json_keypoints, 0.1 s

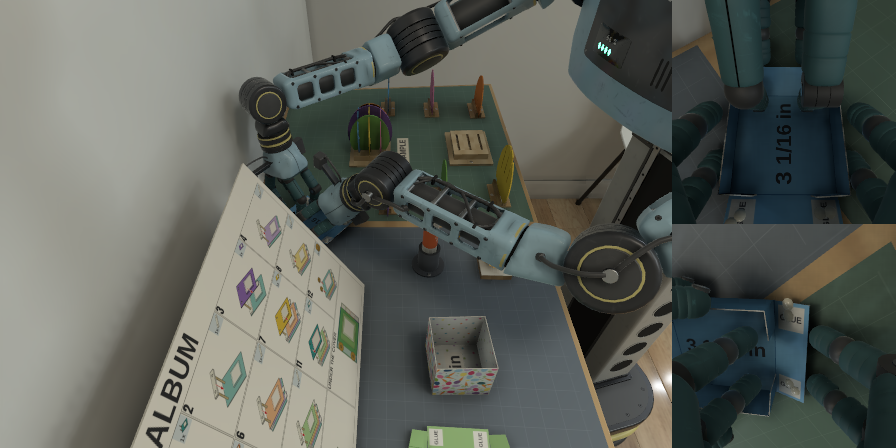R 590 -190 23, -10 14 -98, 58 -80 -18, 32, tips 19 -24 131, 19 24 131, -19 24 131, -19 -24 131. L 554 -142 32, 41 -58 -71, -82 -58 0, 78, tips 19 48 131, 19 -47 131, -19 -47 131, -19 47 131. Base. Camera 612 460 600, -10 -70 -71, -97 22 -8
{"right": {"points": [602.2, -207.2, 141.1, 574.8, -169.4, 27.6, 604.6, -210.6, 18.5], "thumb": [18.6, -24.0, 131.1], "index": [18.6, 23.8, 131.2], "middle": [-18.6, 23.8, 131.0], "ring": [-18.6, -24.1, 131.2]}, "left": {"points": [505.0, -73.4, 116.5, 514.3, -170.9, 31.5, 594.4, -114.0, 31.8], "thumb": [18.6, 47.5, 131.0], "index": [18.6, -46.9, 131.5], "middle": [-18.6, -46.9, 131.5], "ring": [-18.6, 47.4, 131.4]}, "base": [0.0, 0.0, 0.000]}

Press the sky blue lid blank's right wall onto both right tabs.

{"right": {"points": [601.4, -205.6, 137.2, 574.1, -167.5, 23.7, 604.3, -209.2, 14.5], "thumb": [18.6, -24.3, 130.4], "index": [18.6, 24.2, 131.6], "middle": [-18.6, 24.2, 131.4], "ring": [-18.6, -24.5, 131.3]}, "left": {"points": [505.1, -73.2, 116.5, 514.2, -170.8, 31.4, 594.7, -113.7, 31.8], "thumb": [18.6, 47.8, 131.0], "index": [18.6, -47.2, 131.5], "middle": [-18.6, -45.6, 131.2], "ring": [-18.6, 46.0, 131.6]}, "base": [0.0, 0.2, 0.000]}
